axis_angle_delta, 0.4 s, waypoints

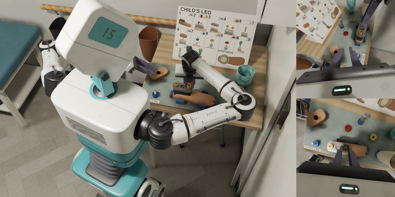R 479 -148 125, 23 10 -97, 35 -94 -1, 22. L 461 59 147, 45 -54 -71, -77 -64 0, 32. Base. Camera -400 -527 1285, 49 35 -80, 50 -86 -7

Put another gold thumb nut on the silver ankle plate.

right position: -0.1 -0.2 -0.5; rotation: -1.00 0.06 -0.05 1.0; gripper: 1.6
left position: 0.0 -0.1 0.0; rotation: 0.89 0.45 0.01 0.1
base: 0.0 0.0 0.0
